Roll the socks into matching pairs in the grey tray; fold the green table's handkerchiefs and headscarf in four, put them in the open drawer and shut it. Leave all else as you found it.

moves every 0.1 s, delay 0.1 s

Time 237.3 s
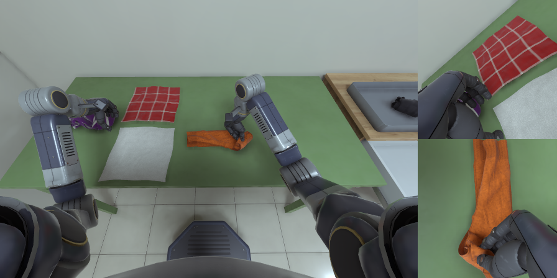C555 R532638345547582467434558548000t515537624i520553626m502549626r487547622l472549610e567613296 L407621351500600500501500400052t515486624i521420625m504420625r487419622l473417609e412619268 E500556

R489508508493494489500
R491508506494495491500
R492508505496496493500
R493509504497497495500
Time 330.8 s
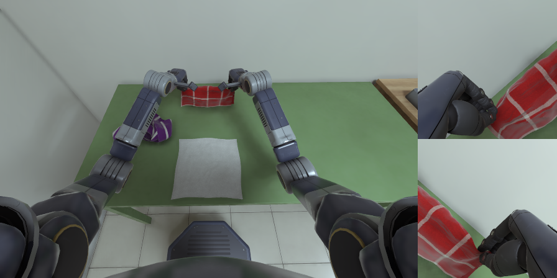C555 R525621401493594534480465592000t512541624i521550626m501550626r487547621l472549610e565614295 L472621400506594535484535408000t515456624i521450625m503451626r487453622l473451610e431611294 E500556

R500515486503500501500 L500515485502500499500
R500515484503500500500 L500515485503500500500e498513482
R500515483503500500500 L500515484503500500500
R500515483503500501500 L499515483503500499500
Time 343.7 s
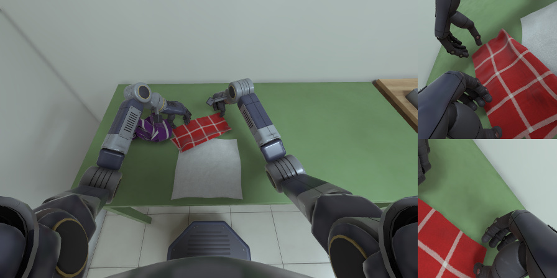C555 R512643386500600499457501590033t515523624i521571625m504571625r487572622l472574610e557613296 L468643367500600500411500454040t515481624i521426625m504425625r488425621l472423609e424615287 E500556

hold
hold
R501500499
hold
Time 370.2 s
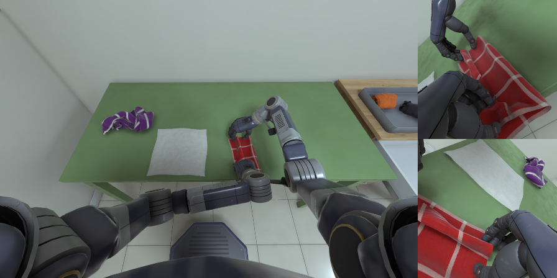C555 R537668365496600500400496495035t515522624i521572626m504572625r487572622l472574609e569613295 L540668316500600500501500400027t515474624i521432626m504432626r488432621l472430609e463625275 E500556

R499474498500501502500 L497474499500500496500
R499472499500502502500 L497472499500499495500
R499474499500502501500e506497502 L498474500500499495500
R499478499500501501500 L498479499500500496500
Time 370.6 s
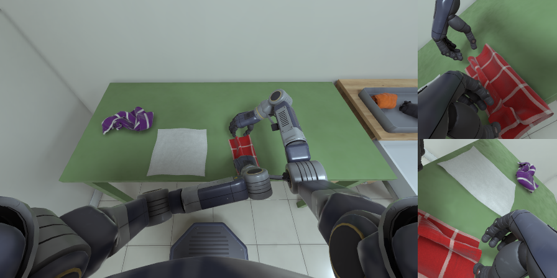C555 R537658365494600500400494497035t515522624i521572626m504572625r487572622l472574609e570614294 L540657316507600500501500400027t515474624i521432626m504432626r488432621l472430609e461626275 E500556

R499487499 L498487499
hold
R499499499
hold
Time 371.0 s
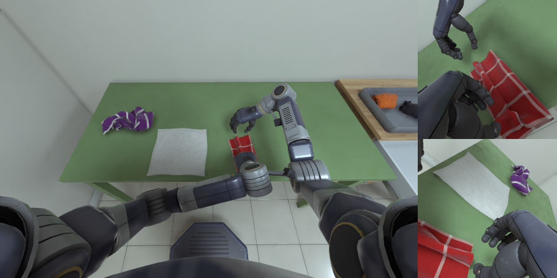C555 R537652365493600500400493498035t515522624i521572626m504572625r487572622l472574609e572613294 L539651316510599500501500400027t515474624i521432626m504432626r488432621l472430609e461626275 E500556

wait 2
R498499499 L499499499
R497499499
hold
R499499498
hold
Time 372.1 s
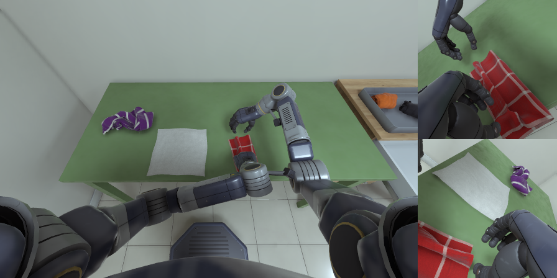C555 R536651365493600500400493498035t515522624i521572626m504572625r487572622l472574609e571613294 L539651316510599500501500400027t515474624i521432626m504432626r488432621l472430609e461626275 E500556

Re514493502
Re513493502
R500498497500503501500t500497500i500502500m500502500r500503500l500503500 L496498499501500500500t500506500i500494500m500494500r500494500l500494500
R502497492501506502500e508507487 L491497499502501500500
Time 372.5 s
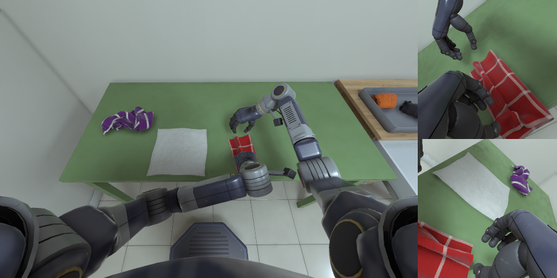C555 R537651365493600500400493499035t515522624i521572626m504572625r487572622l472574609e578610294 L539651316510599500501500400027t515474624i521432626m504432626r488432621l472430609e461625275 E500556

R504496488501509503500m500502500 L487496498502501500500
R505496486501511504500 L485496497503501500500
R505496484502512505500 L484496497503501500500e487505492
R506496483502512505500 L482495498503501500500
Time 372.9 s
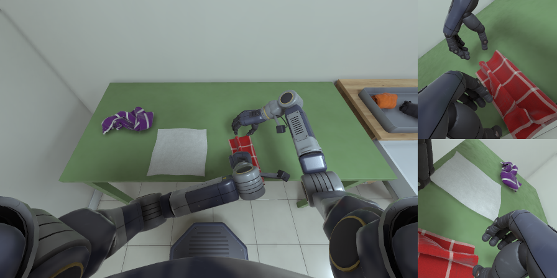C555 R539650360488599503402487513039t515520624i521574626m504574625r487575622l472577609e580616286 L533650315510599504500504400039t515480624i521426626m504426626r488426621l472424609e457628272 E500556

R506496482501513505500 L481495498503501501500
R506496480501514506500 L480495498503501501500
R506497479502515506500 L479496498504501500500
R505497478502515506500 L479496497504502500500
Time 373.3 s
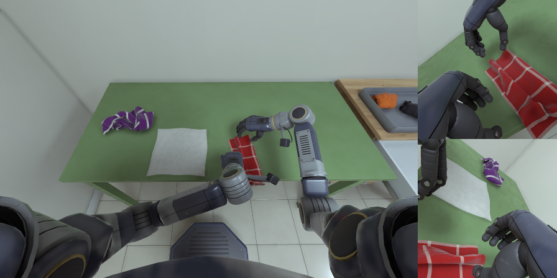C555 R542648352480598509408478533040t515520624i521574626m504574625r487575622l472577609e578624271 L525648315509599508498508400039t515480624i521426626m504426626r488426621l472424609e451630266 E500556

R505498476502515506500 L478497497504502501500
R505499475502516506500 L477497498504501501500
R504499474504516506500 L477498497504501501500
R504500473506516506500 L477499497504501501500
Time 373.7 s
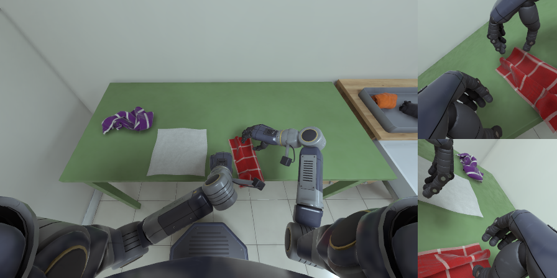C555 R544648342474595519422468554040t515520624i521574626m504574625r487575622l472577609e566632254 L516646315509599514495514401039t515480624i521426626m504426626r488426621l472424609e445633253 E500556

R504501471508515506500 L476499497505502501500
R503502470508515506500 L476499497506502501500
R503502470508515506500 L476500497506502501500
R503503470508515506500 L476500497506502501500
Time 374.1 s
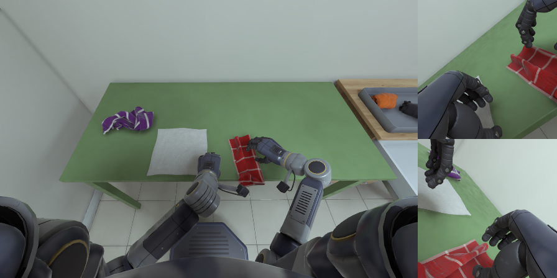C555 R546648331472589537441454566040t515520624i521574626m504574625r487575622l472577609e542632237 L505646314507597521492522403039t515480624i521426626m504426626r488426621l472424609e444632232 E500556

R502504470508515506500e443475484 L476500496506502501500
R502504470508515506500e447472490 L477500496506502501500
R501504471507514506500e455471494 L478500497506502501500
R500504472507514506500e463472497 L478501497506502501500
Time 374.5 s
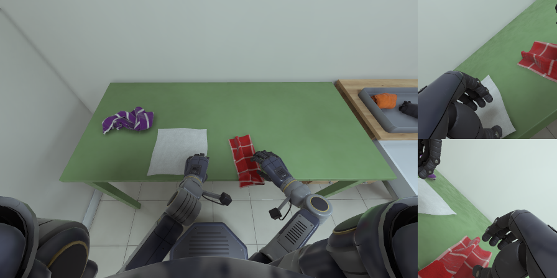C555 R548649318474580554462440571040t515519624i521574626m504574625r487575622l472577609e517621229 L495646313507595529489530405039t515480624i521426626m504426626r488426621l472424609e443626213 E500556

R500506472508513505500e468475499 L479501496506502501500
R500510471509512504500e475479503 L480500496505502501500
R499515472510511503500 L480500497505502500500
R499521474510510502500 L481501497505502499500
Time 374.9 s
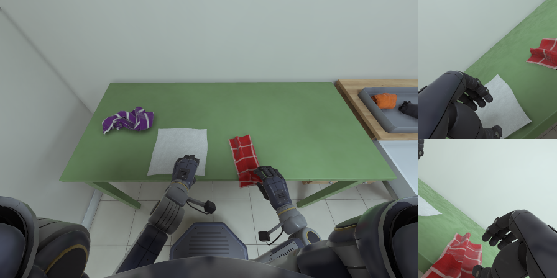C555 R548652306481570569481429567040t515519624i521574626m504574625r487575622l472577609e502610229 L485646312506593537485538409039t515480624i521426626m504426626r488426621l472424609e441619202 E500556

R500525480509509502500 L483502497505501499500
R500526488507507502500 L485502498504501500500
R500527495505504501500 L486503498504501500500
R500527500504502501500 L487502498504501499500
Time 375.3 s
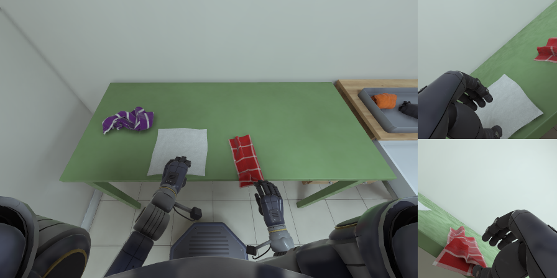C555 R548663299489560579492420559040t515519624i521574626m504574625r487575622l472577609e501609231 L478647311508590543483544412039t515480624i521426626m504426626r488426621l472424609e437613196 E500556

R500521501 L491502498
R500510501501499500500
R500502500500499500500
hold
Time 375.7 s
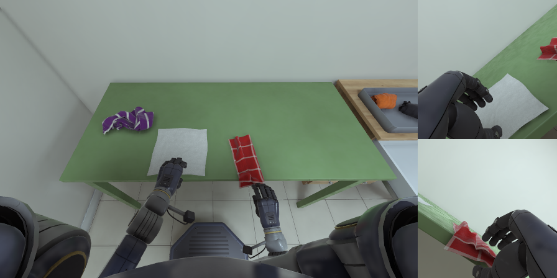C555 R548670299489557582492418556040t515519624i521574626m504574625r487575622l472577609e505613233 L475648311509588546483547413039t515480624i521426626m504426626r488426621l472424609e435610193 E500556

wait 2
L500499500
R501501501
R502501501 L501500500
hold
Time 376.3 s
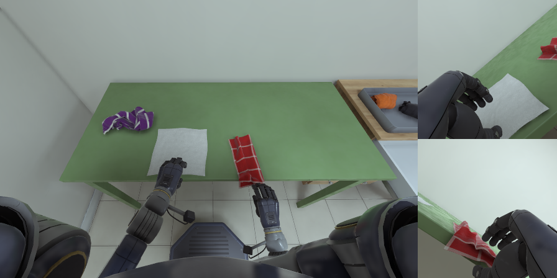C555 R548670300489557581492418557040t515519624i521574626m504574625r487575622l472577609e505613233 L474648311509588546483547413039t515480624i521426626m504426626r488426621l472424609e435610193 E500556

hold
hold
R499500506
R498500513
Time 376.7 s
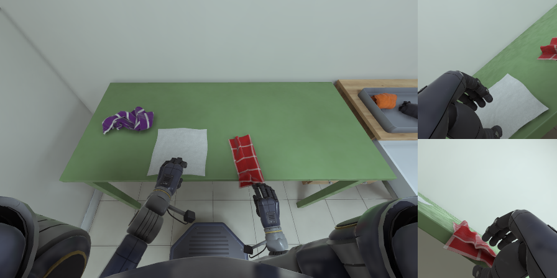C555 R549670300489557581492418557040t515519624i521574626m504574625r487575622l472577609e505614233 L475648311509588546483547413039t515480624i521426626m504426626r488426621l472424609e435610193 E500556

R498501517
R498502519
R498504518
R498506515
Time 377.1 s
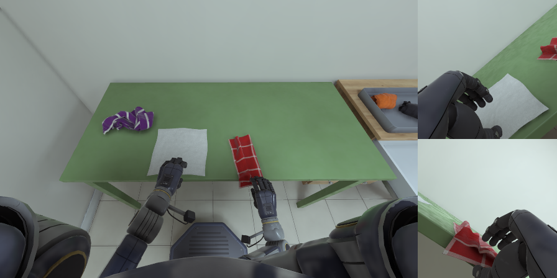C555 R548671308489557581492418557040t515519624i521574626m504574625r487575622l472577609e506614234 L475648311509588546483547413039t515480624i521426626m504426626r488426621l472424609e435610193 E500556

R499509512
R500511510
R500507505
hold
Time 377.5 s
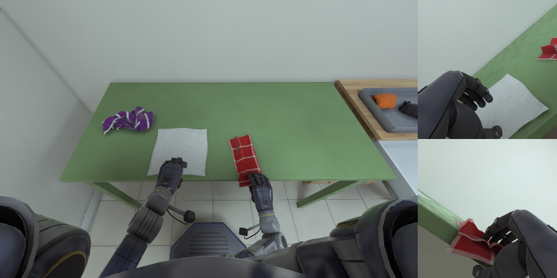C555 R547675313489557581492418557040t515519624i521574626m504574625r487575622l472577609e508616235 L475648311509588546483547413039t515480624i521426626m504426626r488426621l472424609e435610193 E500556

hold
hold
hold
R500500500
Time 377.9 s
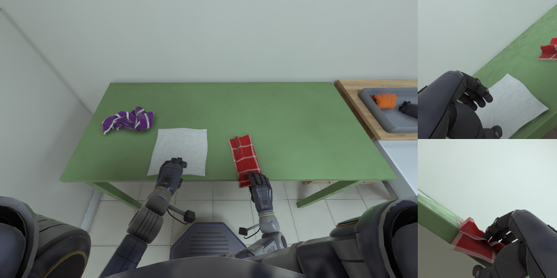C555 R547675313489557581492418557040t515519624i521574626m504574625r487575622l472577609e508617236 L475648311509588546483547413039t515480624i521426626m504426626r488426621l472424609e435610193 E500556

hold
R500499499t500506500i500493500m500495500r500494500l500494500
R501498498
R501498498i500493500m500495500r500494500l500494500
R500497497t500505500i500493499m500495500r500494500l500495500
R500497497t500504500i500493499m500495500r500494500l500495500
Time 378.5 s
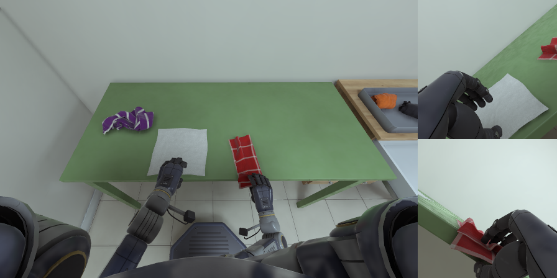C555 R547675313489557581492418557029t515525624i521568626m504569625r487569622l472571609e508616235 L475648311509588546483547413039t515480624i521426626m504426626r488426621l472424609e435610193 E500556

R501497497t500504500i500493500m500495500r500494500l500495500
R501498497t500504500i500495500m500495500r500494500l500495500
R501498498t500504500i500494500m500495500r500494500l501495500
R501498498t500505500i500493499m500495500r500494500l501495500
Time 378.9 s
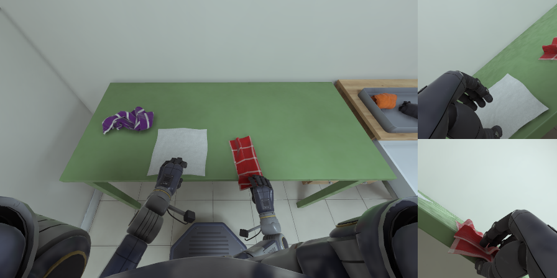C555 R547673312489557581492418557018t515529625i521561626m504563625r487562622l472565609e507616235 L475648311509588546483547413039t515480624i521426626m504426626r488426621l472424609e435610193 E500556

R500497497t500505500i500493499m500495500r500494500l500495500
R500497497t500505500i500493499m500495500r500494500l500495500
R501498498t500505500i500495500m500495500r500494500l500495500
R501498498t500505500i500495500m500495500r500494499l500495500
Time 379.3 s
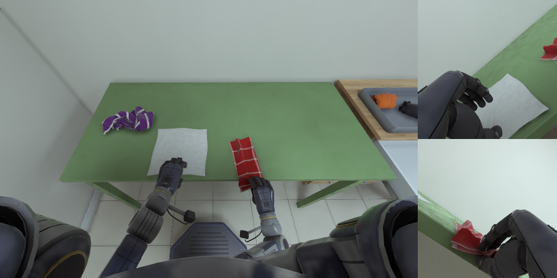C555 R547672310489557581492418557006t515535625i521554625m504557626r487554622l472558609e506615234 L475648311509588546483547413039t515480624i521426626m504426626r488426621l472424609e435610193 E500556

R501497497t500506500i500494499m500494500r500494499l500495500
Rt499507499m500494499l500495500
R500499499t500508499m500494499l500495500
Rt500511497i499494498m500497499
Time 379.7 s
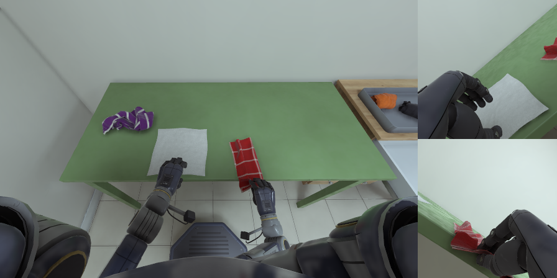C555 R547671310489557581492418557000t515537626i522551626m504552626r487547621l472552609e506615234 L475648311509588546483547413039t515480624i521426626m504426626r488426621l472424609e435610193 E500556

Rt502524491i498487495m501494497
Rt504536483i497480491m501490494
Rt505538481i496478490m501489494
hold
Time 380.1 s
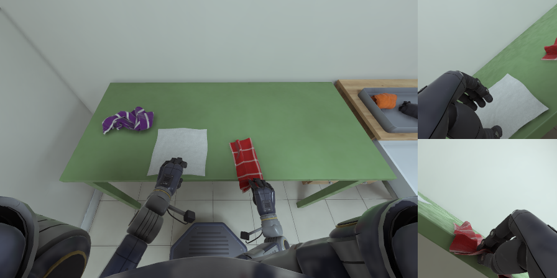C555 R547671310489557581492418557000t514539626i522550626m504551626r487547621l472549609e506615234 L475648311509588546483547413039t515480624i521426626m504426626r488426621l472424609e435610193 E500556

Rt506538481
hold
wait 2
R500493501496499500500
R500485503491497499500e490490497
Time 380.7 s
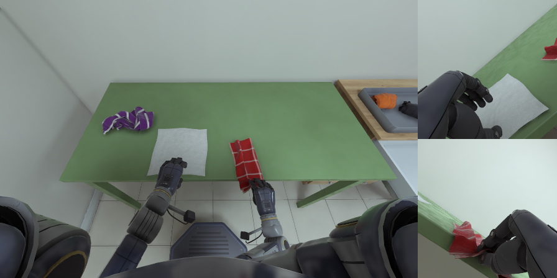C555 R547671310489557581492418557000t513539625i522550625m504551626r487547621l472549609e506615234 L475648311509588546483547413039t515480624i521426626m504426626r488426621l472424609e435610193 E500556

R500482505488496499500
R500480507487496500500
R500479509486496500500
R500479510485496499500
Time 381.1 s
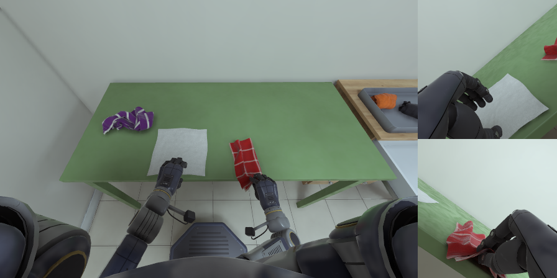C555 R547664311485570570488429569000t513539625i522550625m504551626r487547621l472549609e502610231 L475648311509588546483547413039t515480624i521426626m504426626r488426621l472424609e435610193 E500556

R499479512484496498500
R498478516483497498500e503502496
R498479519483497498500e508509502
R498482521482497498500e515517508
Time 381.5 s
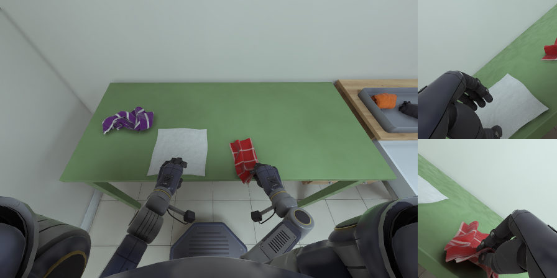C555 R546655317484586549482449584000t513540625i522550625m504552627r487547621l472549609e502609228 L475648311509588546483547413039t515480624i521426626m504426626r488426621l472424609e435610193 E500556

R498487525482498497500e523524514
R498492528482499497500
R497495527484500497500m501488493e543532517
R497497526487501497500e557532515
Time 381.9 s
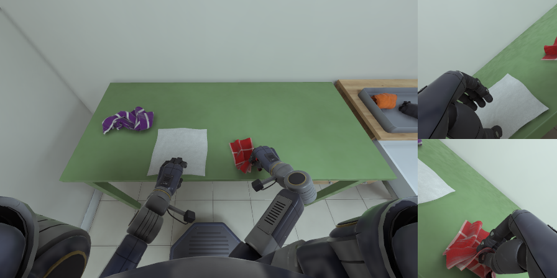C555 R545649327487596523476474594000t513540625i522550625m504552627r487547621l472549609e513620234 L475648311509588546483547413039t515480624i521426626m504426626r488426621l472424609e435610193 E500556

R497497525490500498500e576531515
R497496521493500499500e591523514
R497500513494501499500e596510513
R498506506493501498500e585498515
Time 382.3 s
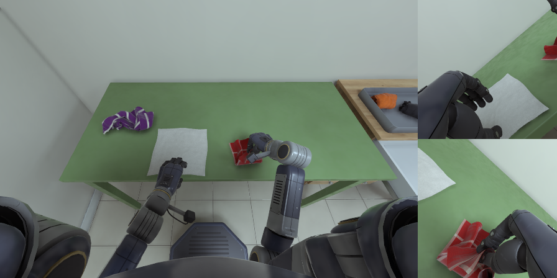C555 R544648337492599507476492597000t513540625i523550625m506553627r487547621l472549609e546633241 L475648311509588546483547413039t515480624i521426626m504426626r488426621l472424609e435610193 E500556

R499505507493502498500e567490523
R496501514494502499500e552485534
R496506520492503498500
R496511522491504497500
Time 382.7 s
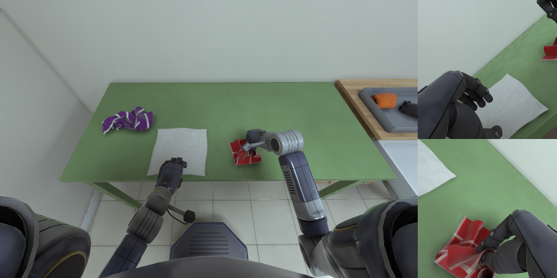C555 R543650341495600496478503598000t513541625i523550626m506553627r487547621l472549609e578629252 L474647311509588546483547413039t515480624i521426626m504426626r488426621l472424609e435610193 E500556

R496512519492503497500
R498510513494502497500
R499505506497501498500
hold
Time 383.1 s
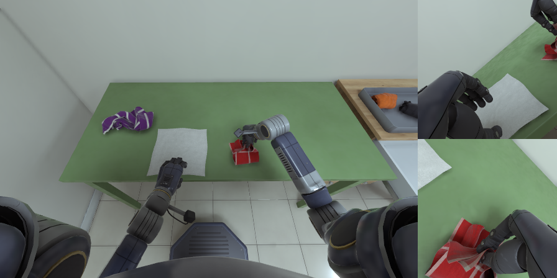C555 R542655349500599483483517597000t513541625i523550626m506553627r487547621l472549609e585623267 L475648310509589546483546413039t515480624i521426626m504426626r488426621l472424609e435610192 E500556

L500499499
hold
hold
R499505504497501499500
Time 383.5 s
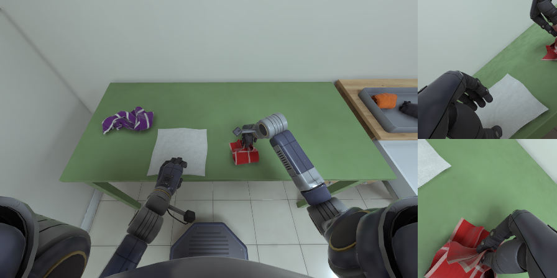C555 R542656349500598482483517597000t513541625i523550626m506553627r487547621l472549609e585623269 L475647311509589546483547413039t515480624i521426626m504426626r488426621l472424609e435610193 E500556

R498511509493502498500
R498514512492502497500
R498515512492501497500
R498515510493500498500
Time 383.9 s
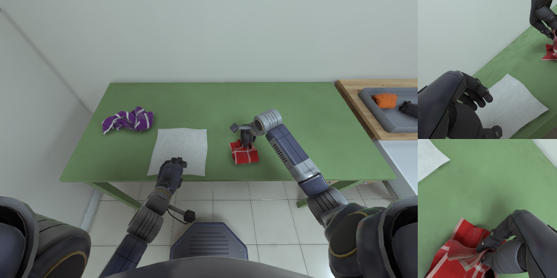C555 R541660353503597474486526596000t513541625i523550626m506553627r487547621l472549609e585620276 L475648311509589546483547413039t515480624i521426626m504426626r488426621l472424609e435610193 E500556

R499513507495501499500
R499507503
R500502500500500500500
hold
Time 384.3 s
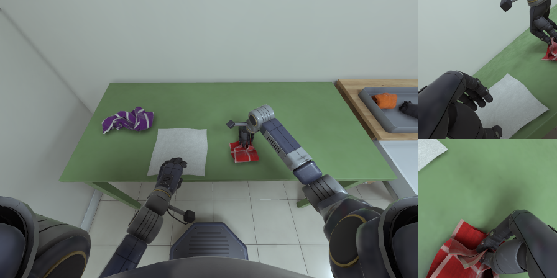C555 R541666356504594466488534593000t513541625i523550626m506553627r487547621l472549609e583617282 L475648311509589546483547413039t515480624i521426626m504426626r488426621l472424609e435610192 E500556

R500499498
hold
hold
R500500500503500500500t506535482i496480490r500501500
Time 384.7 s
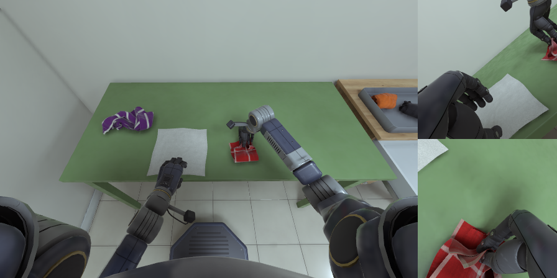C555 R541666356504594466487534593000t513541625i523550626m506553627r487547621l472549609e583617282 L475647311509589546483547413039t515480624i521426626m504426626r488426621l472424609e435610193 E500556

R500500501506500501500t505524489i497489495m498494496r500507501l498506501
R499500501508500501500t503500497i499507499m498509498r499517502l498516501
R500499501508500501500t502482500i500518501m498516500r499523501l500523501
R500499501509500501500t504478500i500521499m500513499r500518500l501517500e502505487
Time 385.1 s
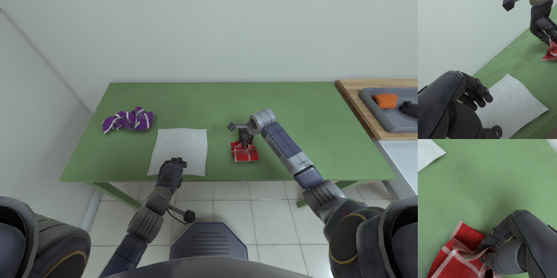C555 R541666357503596474487527596000t512542624i521552626m504555626r487554622l470555610e583619279 L475647311509589546483547413039t515480624i521426626m504426626r488426621l472424609e435610193 E500556

R499499502509500501500t501480501i499517500m500513500r501510499
R499499503509500501500t500492500i499507499m500506499r501505499l501505499
R500498503509500501500l501504499
R499497504508500501500
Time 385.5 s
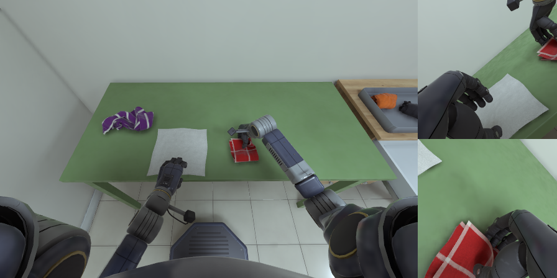C555 R540666359502599487487513598037t515521624i521573625m504572625r487572622l471572610e583622273 L475648311509589546483547413039t515480624i521426626m504426626r488426621l472424609e435610193 E500556

R499497505507500501500
R499497507506500501500
R499498509505500500500
R498498511
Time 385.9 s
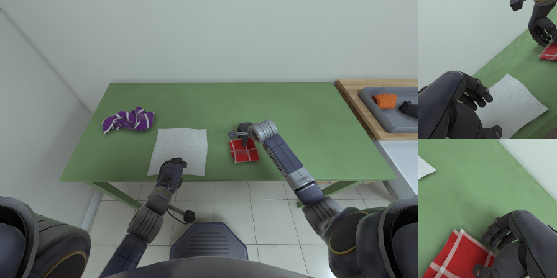C555 R540665362500600498487502599037t515521624i521573625m504572625r487573622l472575609e582624269 L475648311509589546483547413039t515480624i521426626m504426626r488426621l472424609e435610193 E500556

R498496512
R498494513
R498491514
R498486513
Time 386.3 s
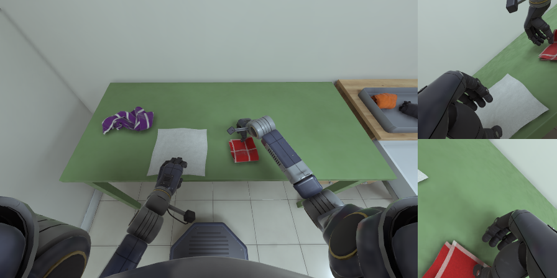C555 R539663367500600500487500599037t515521624i521573625m504572625r487573622l472575609e582622274 L475648311509589546483547413039t515480624i521426626m504426626r488426621l472424609e435610193 E500556

R498481510
R499475506
R500472502e507491510
R500482500
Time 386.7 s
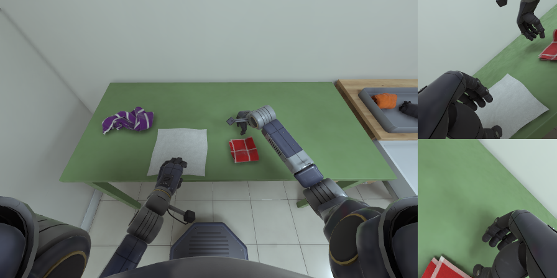C555 R539655372500600500487500599037t515521624i521573625m504572625r487573622l472575609e583618281 L475648311509589546483547413039t515480624i521426626m504426626r488426621l472424609e435610192 E500556

hold
hold
hold
R500499499 B499504500
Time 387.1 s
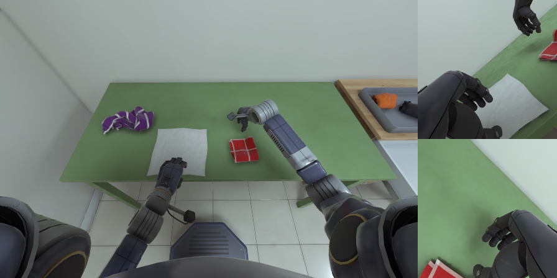C555 R539651373500600500487500599037t515521624i521573625m504572625r487573622l472575609e585616283 L475647311509589546483547413039t515480624i521426626m504426626r488426621l472424609e435610193 E500556

B494514500
B488528500
B484540500
B481548500
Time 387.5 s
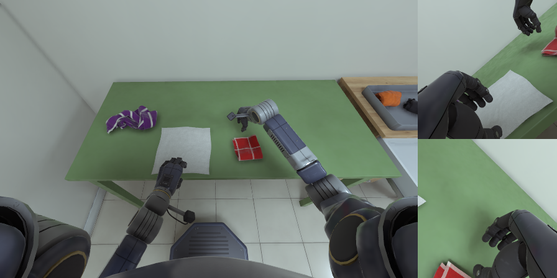C555 R537651372500600500487500599037t515521624i521573625m504572625r487573622l472575609e584616282 L473647310509589545483546413039t515480624i521426626m504426626r488426621l472424609e434610192 E500556

B480550500
B481547501
B484538501
B489527500
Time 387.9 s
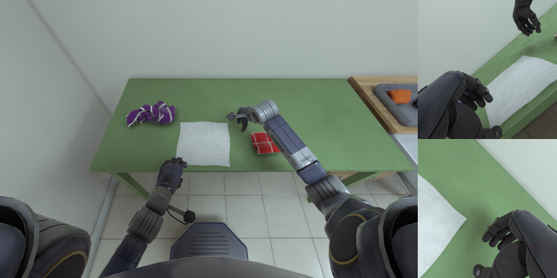C555 R539650373501600500487500599037t515521624i521573625m504572625r487573622l472575609e589616284 L475648311510588546483547413039t515480624i521426626m504426626r488426621l472424609e439610194 E500556

B495513500
hold
hold
hold
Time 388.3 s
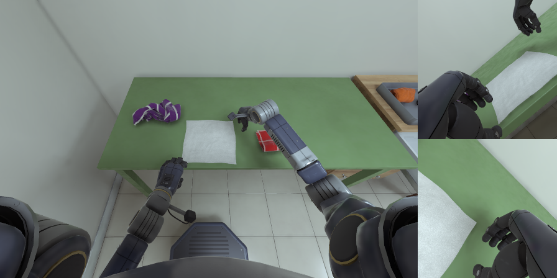C555 R539651373500600500487500599037t515521624i521573625m504572625r487573622l472575609e585616283 L475648311509588546483547413039t515480624i521426626m504426626r488426621l472424609e435610193 E500556

hold
hold
hold
hold
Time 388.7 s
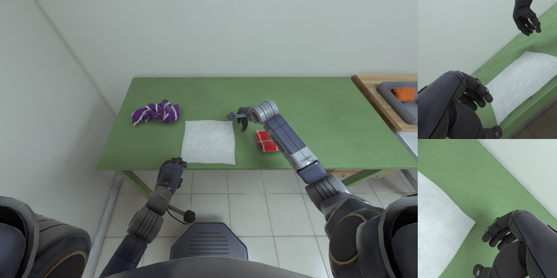C555 R539651373500600500487500599037t515521624i521573625m504572625r487573622l472575609e585616283 L475647311509588546483547413039t515480624i521426626m504426626r488426621l472424609e435610193 E500556

hold
hold
hold
Re494505498
